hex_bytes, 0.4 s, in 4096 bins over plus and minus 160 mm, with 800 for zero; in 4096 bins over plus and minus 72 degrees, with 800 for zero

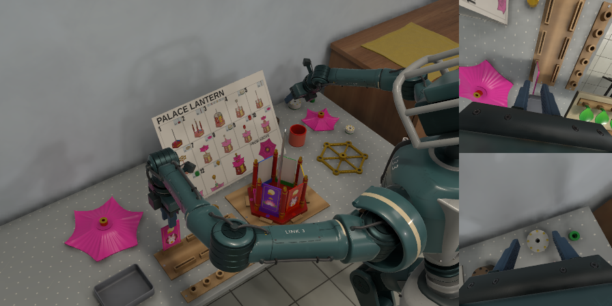R 268 1134 1532, -29 81 51, 88 1 48, 66. L -144 1040 859, 0 100 0, 58 0 -82, 23. Base. Camera 1175, 1 68 73, 100 -2 0

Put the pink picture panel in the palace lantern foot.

80080080080080080065D8017FD8CF800800800CB0800800800
